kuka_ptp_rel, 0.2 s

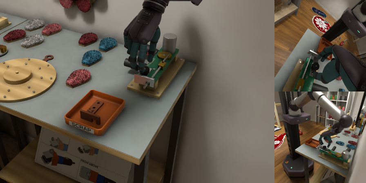R joints 0 69 -12 44 2 103 165, 598 -80 91, 0 0 -100, -99 -12 0, 41, tips 15 17 124, 24 74 125, 6 73 125, -10 41 64, -22 39 59. Torso joints 713. Base. Camera 23 -483 519, 64 47 -60, 62 -79 4

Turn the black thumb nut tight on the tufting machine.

PTP_REL {A1 -3.23, A2 -5.25, A3 -0.59, A4 6.65, A5 -7.14, A6 -4.50, A7 -11.71}
GRIP(37.9)
SET_thumb({thumb_x -0.3, thumb_y 3.3, thumb_z -0.1})
SET_ring({ring_x 0.0, ring_y 0.0, ring_z 1.4})
